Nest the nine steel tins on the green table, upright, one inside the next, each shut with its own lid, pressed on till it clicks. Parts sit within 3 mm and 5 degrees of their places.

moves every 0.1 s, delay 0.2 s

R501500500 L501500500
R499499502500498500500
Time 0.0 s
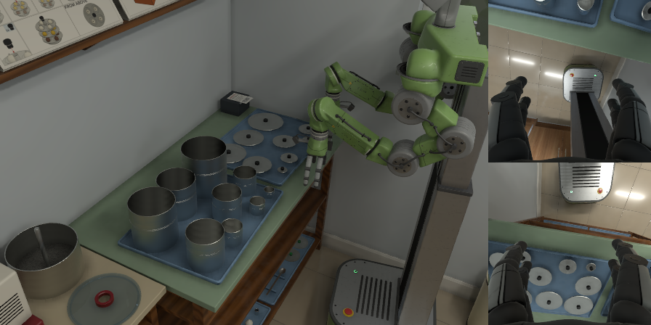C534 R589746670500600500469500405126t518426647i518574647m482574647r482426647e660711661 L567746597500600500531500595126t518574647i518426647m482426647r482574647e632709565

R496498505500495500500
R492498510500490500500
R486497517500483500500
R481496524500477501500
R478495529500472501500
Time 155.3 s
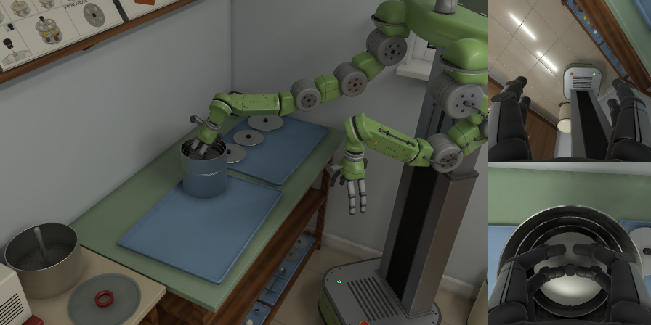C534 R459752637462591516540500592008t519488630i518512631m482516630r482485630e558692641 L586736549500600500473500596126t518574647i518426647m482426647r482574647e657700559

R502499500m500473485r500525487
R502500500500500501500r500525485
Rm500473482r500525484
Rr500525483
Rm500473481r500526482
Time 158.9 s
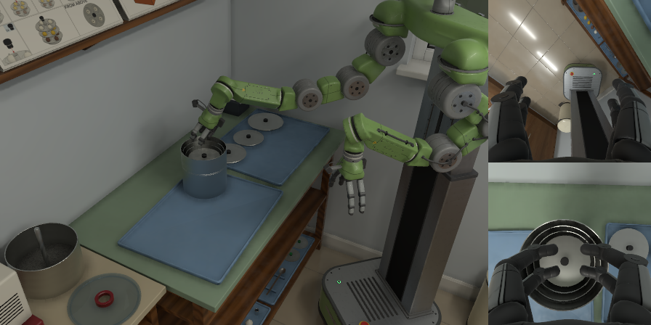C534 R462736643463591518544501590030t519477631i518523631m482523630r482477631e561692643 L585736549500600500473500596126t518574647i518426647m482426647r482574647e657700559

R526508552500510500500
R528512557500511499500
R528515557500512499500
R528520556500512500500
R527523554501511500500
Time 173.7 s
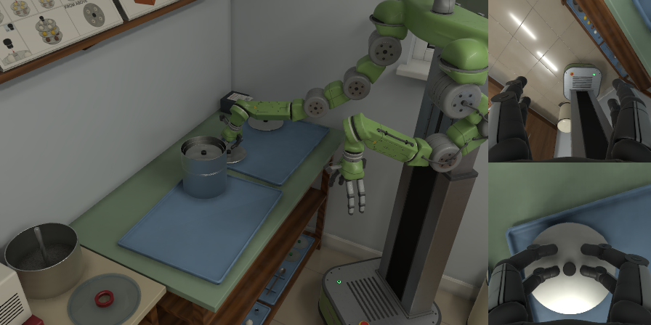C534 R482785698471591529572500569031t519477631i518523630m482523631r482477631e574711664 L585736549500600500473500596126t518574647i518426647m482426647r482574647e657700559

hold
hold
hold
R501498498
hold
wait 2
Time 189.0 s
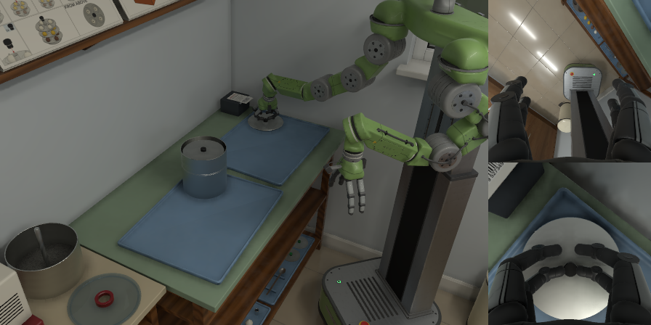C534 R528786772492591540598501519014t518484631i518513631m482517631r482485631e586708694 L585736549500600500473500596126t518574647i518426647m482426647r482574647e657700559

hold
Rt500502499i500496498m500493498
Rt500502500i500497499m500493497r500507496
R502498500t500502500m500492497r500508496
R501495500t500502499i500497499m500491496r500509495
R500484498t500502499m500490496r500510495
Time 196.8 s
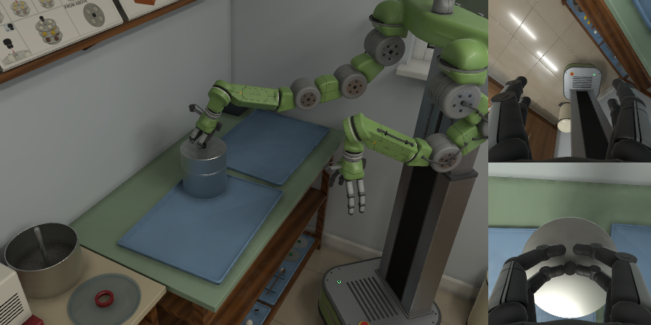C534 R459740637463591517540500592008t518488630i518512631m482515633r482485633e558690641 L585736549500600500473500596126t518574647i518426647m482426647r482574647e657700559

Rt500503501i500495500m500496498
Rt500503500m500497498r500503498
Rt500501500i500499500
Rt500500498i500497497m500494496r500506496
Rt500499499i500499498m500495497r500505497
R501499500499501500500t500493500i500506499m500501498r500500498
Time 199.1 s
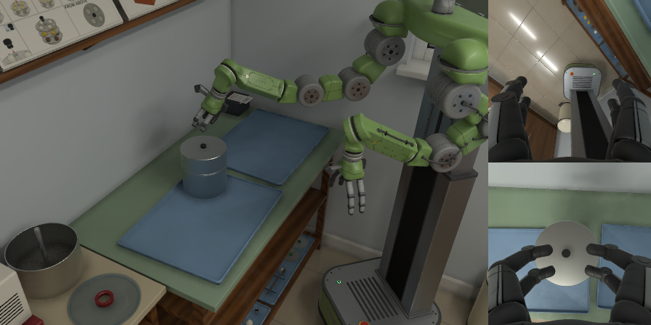C534 R468717638462591516541501591045t518470631i518531631m482530631r482470631e564687641 L585736549500600500473500596126t518574647i518426647m482426647r482574647e657700559

R515485502
R508492501
hold
hold
hold
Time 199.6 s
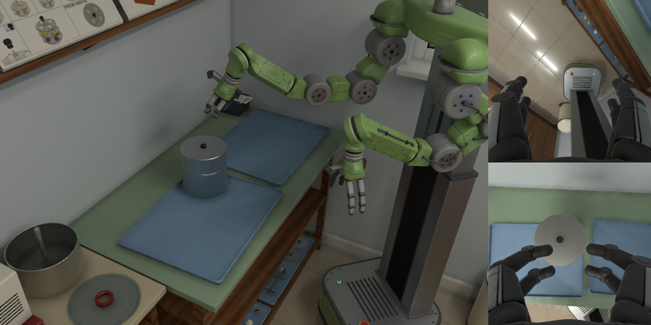C534 R476708639462591516541501591045t518470631i518531631m482530631r482470631e567686642 L585736549500600500473500596126t518574647i518426647m482426647r482574647e657700559

hold
R502498500
hold
hold
hold
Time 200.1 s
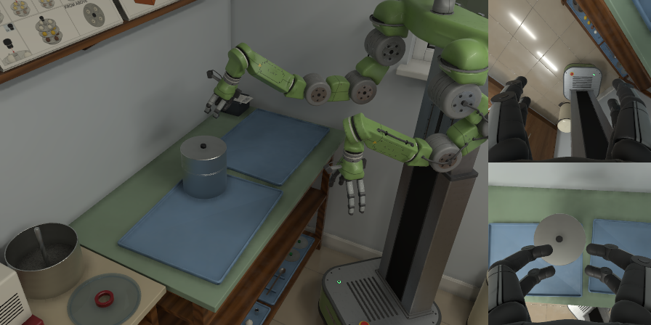C534 R476707639463591516541501591045t518470631i518531631m482530631r482470631e567685642 L585736549500600500473500596126t518574647i518426647m482426647r482574647e657700559

hold
hold
hold
hold
hold
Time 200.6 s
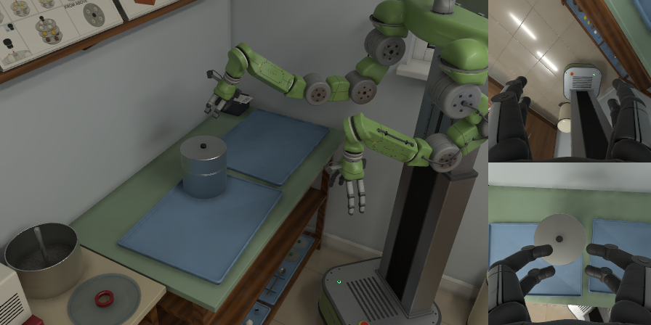C534 R476708639463591516541501591045t518470631i518531631m482530631r482470631e567685642 L585736549500600500473500596126t518574647i518426647m482426647r482574647e657700559

hold
hold
hold
hold
hold
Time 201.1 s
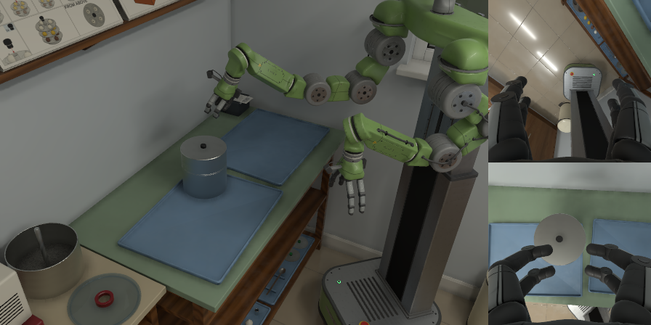C534 R476707639463591516541501591045t518470631i518531631m482530631r482470631e567685642 L585736549500600500473500596126t518574647i518426647m482426647r482574647e657700559

done
